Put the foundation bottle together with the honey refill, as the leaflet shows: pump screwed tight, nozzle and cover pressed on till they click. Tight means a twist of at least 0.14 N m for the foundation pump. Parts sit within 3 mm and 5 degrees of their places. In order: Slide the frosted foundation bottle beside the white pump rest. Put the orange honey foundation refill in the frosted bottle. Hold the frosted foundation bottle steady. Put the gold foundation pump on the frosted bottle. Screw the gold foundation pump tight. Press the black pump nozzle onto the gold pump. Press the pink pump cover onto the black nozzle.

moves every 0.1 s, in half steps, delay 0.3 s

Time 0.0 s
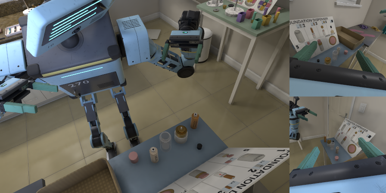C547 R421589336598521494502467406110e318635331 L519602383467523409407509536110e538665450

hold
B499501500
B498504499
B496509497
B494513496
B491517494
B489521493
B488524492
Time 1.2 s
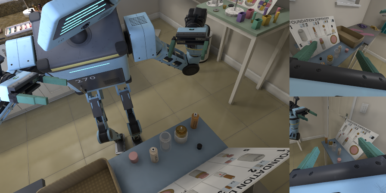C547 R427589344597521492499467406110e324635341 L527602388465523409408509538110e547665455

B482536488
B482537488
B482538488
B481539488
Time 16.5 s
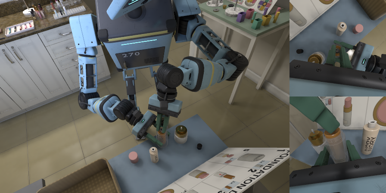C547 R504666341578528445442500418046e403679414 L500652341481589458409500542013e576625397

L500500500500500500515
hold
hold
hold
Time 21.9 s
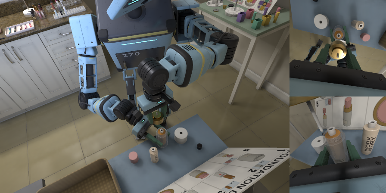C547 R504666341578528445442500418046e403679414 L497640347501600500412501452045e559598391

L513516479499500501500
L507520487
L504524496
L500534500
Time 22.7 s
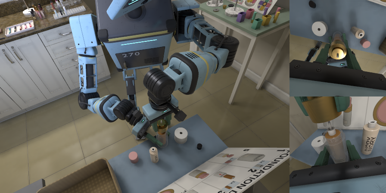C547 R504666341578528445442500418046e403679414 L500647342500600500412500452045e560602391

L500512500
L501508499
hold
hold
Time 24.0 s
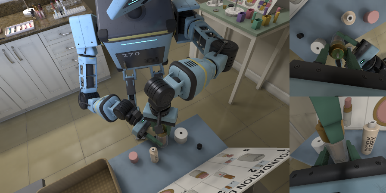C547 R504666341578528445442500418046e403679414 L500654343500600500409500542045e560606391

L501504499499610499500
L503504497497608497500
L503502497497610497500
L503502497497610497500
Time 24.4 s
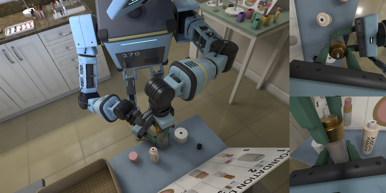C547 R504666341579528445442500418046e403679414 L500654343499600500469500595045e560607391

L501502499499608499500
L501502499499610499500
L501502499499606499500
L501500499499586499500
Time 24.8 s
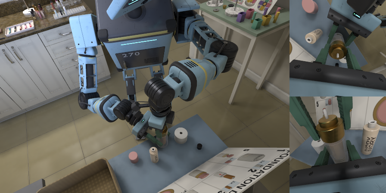C547 R504666341578528445442500418046e403679414 L500654343500600500547500588045e560607391

L501500499499560499510
L501500499499532499500
hold
hold
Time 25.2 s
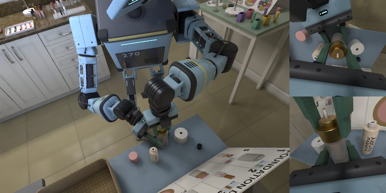C547 R504666341578528445442500418046e403679414 L500654343500600500595500533045e560607391

L499500499500492500500
L499500499499454501500
L500500500499414501500e504494501
L501500501501394501500
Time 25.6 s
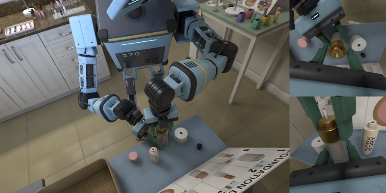C547 R504666341579528445442500418046e403679414 L501654343500600500598500519055e560607391

L500498500501390501500
L499500501500390500500
L500500500500392500500
L500500500501390501500
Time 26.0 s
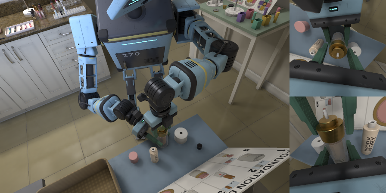C547 R504666341579528445442500418046e403679414 L501654342500600500575500567055e560606391

L500500500500390503500
L500500500500390500500
L500500500500390500500
L500500500500390500500
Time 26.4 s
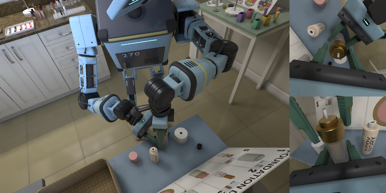C547 R504666341579528445442500418046e403679414 L500654342500600500501500600055e560606391

L500500500500390500500
L500500500501390501500e501494501
L500500500500388503500
L500500500499388501500
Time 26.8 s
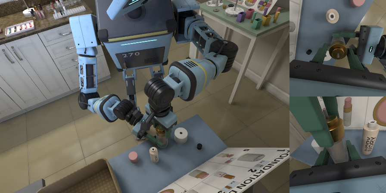C547 R504666341579528445442500418046e403679414 L500654342500600500427500569055e560607391

L500500500500390500500
L500500500500390500500
L500500500501388501500
L500500500501390501500
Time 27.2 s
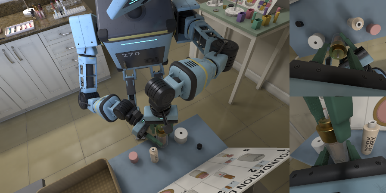C547 R504666341578528445442500418046e403679414 L500654343500600500400500492055e560606391

L500500500500390500500
L500500500500390500500
L500500500501394501500
L500500500501414501500
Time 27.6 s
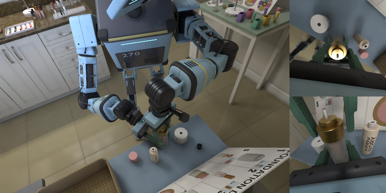C547 R504666341579528445442500418046e403679414 L500654342500600500438500421055e560606391

L500500500500440500500
L500500500500466500500
hold
hold
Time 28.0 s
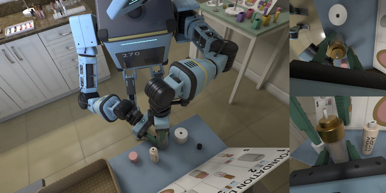C547 R504666341579528445442500418046e403679414 L500654342500600500509500400055e560606391

L500500500500502500460
L500500500500500500460
L500500500500500500460
L501500499500500500490
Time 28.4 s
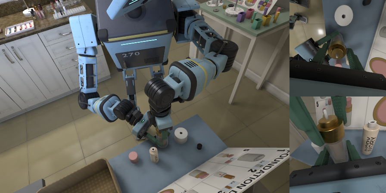C547 R504666341579528445442500418046e403679414 L500654342500600500524500403055e560606391

L501500499500508500490
L501500499499546499490e500492500
L500500500499588499500
L500500500499606499500
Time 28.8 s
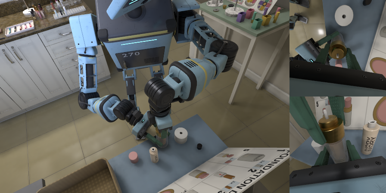C547 R504666341578528445442500418046e403679414 L500654343500600500524500403045e560606391

L501500499499610499500
L501500499499610499500
L501500499499610499500
L501500499499610499500
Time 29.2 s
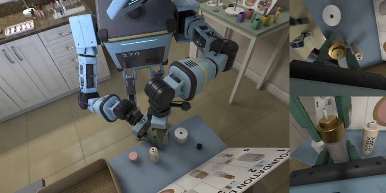C547 R504666341578528445442500418046e403679414 L500654343500600500470500405045e560606391

L501500499499610499500
L501500499497610497500
L501500499497610497500
L500500500499610499500
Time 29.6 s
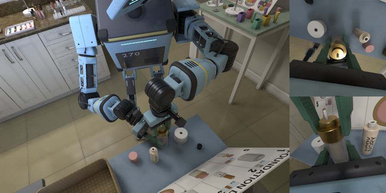C547 R504666341578528445442500418046e403679414 L500654343499600500409499458045e560606391

L501500499499610499500
L501500499499612499500
L501500499497612497500
L501500499497610497500
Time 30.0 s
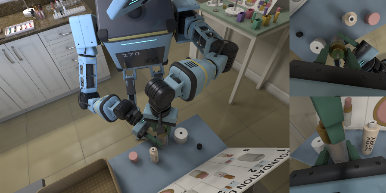C547 R504666341579528445442500418046e403679414 L500654343499600500407499538045e560607391

L501500499497610497500
L501500499497608497500
L501500499497610497500
L501500499497610500500
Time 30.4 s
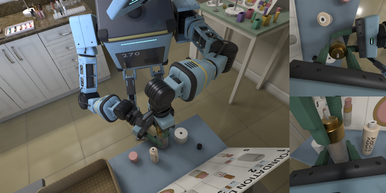C547 R504666341579527445442500418046e403679414 L500655343499600501466499594045e560607391

L501500499497610500500
L500500497497610500500
L500500497497606500500
L500500497497586500500
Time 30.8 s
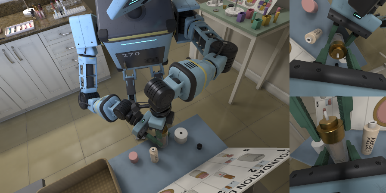C547 R504666341578528445442500418046e403679414 L500655343500600501546499589045e560607390

L500500497497560500500
L500500497497534500500
hold
hold
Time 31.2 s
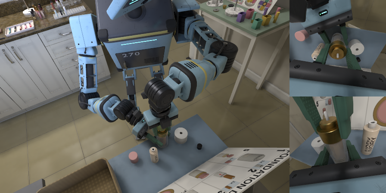C547 R504666341578528445442500418046e403679413 L500655343500600501594500533045e560607390

L500500497499498501510
hold
hold
L499500501
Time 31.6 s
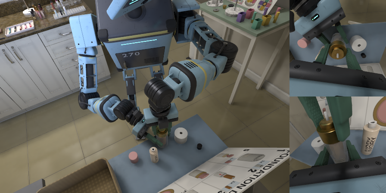C547 R504666341578528445442500418046e403679413 L500655343500600500598500518045e560607390

L499500501500492500500
L499500501500454500500e500492500
L500500500500414500500
L500500500500394500500
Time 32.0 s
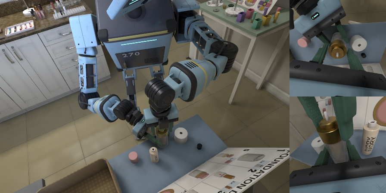C547 R504666341579528445442500418046e403679414 L500655342500600500598500519055e560607391

L500500500501390501500
L500500500501390501500
L500500500500390500500
L499500501500390500500
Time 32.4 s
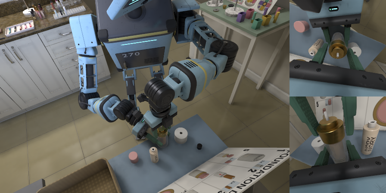C547 R504666341579528445442500418046e403679414 L500655342500600500574500567055e560606391

L499500501499392501500
L500500500499390501500
L501500499501390501500
L500500500501390501500
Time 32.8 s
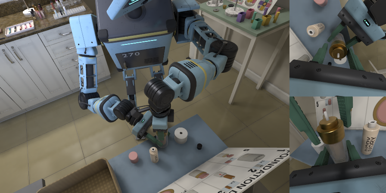C547 R504666341579528445442500418046e403679414 L500655342500600500501500600055e560607390

L500500500500390500500
L500500500500390500500e501492501
L500500500500390500500
L500498500500390500500
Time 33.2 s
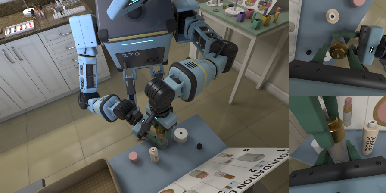C547 R504666341579528445442500418046e403679414 L500655342500600500427500569055e560607391

L500500500499390501500
L500500500500390503500
L500500500501390501500
L500500500501390501500
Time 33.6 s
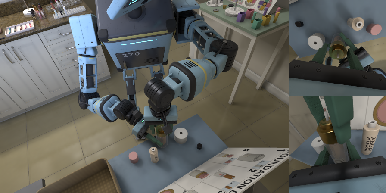C547 R504666341579528445442500418046e403679414 L500655342500600500400500493055e560606391

L500500500500390500500
L500500500500390500500
L500500500500396500500
L500500500501416501500
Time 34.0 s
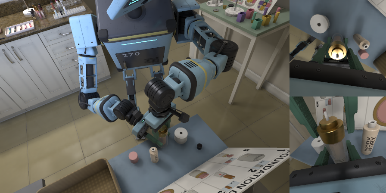C547 R504666341579528445442500418046e403679414 L500655342500600500439500421055e560606391

L499500501501438501500
L500500500500466500500
L500500500
hold
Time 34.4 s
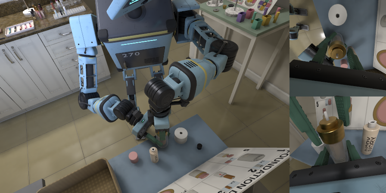C547 R504666341579528445442500418046e403679414 L500655342500600500509500400055e560606391

L500500500500502500460
L500500500500502500460
L500500500500500500460
L501500499500500500490
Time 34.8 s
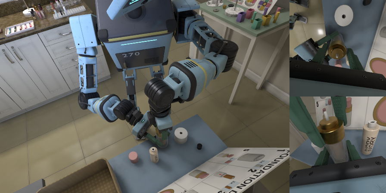C547 R504666341579528445442500418046e403679414 L500655342500600500524500403055e560606391

L501500499500508500490
L501500499500544500490
L500500500499584499500
L500500500499604499500
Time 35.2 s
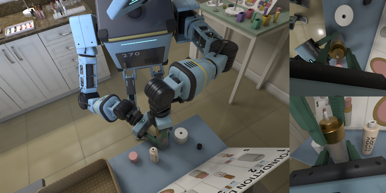C547 R504666341579528445442500418046e403679413 L500655343500600500523500403045e560606391

L500500500499608499500
L501500499499608499500
L501500499499608499500
L501500499499608499500
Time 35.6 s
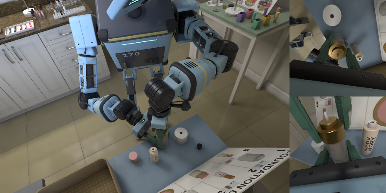C547 R504666341578528445442500418046e403679414 L500655343500600500471500404045e560607391

L500500500499606499500
L500500500499606499500
L501500499499610499500
L501500499499610499500e500492500
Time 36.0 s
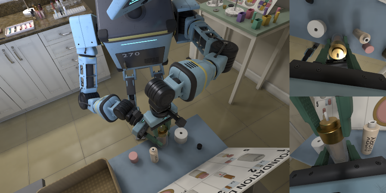C547 R504666341578528445442500418046e403679414 L500655343500600500410500456045e560607391

L501500499499608499500
L501500499497608497500
L501500499497606497500
L501500499497608497500
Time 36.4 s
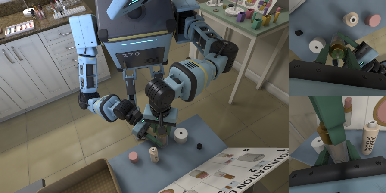C547 R504666341578528445442500418046e403679414 L500655343499600500406499534045e560607391

L501500499497608497500
L501500499497608497500
L501500499499604499500
L501500499499596499500
